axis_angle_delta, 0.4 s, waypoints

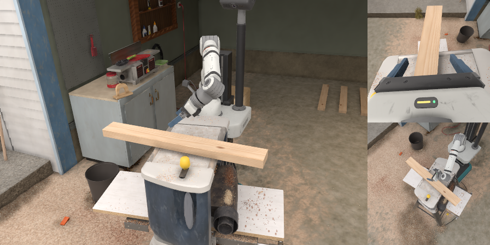R 653 72 1213, 15 -74 -66, -98 -18 -2, 110. Camera 1772 660 1824, -80 -39 -45, -42 91 -5

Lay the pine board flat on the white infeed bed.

position: 1.4 2.6 -1.6; rotation: 0.15 0.19 -0.97 9.9
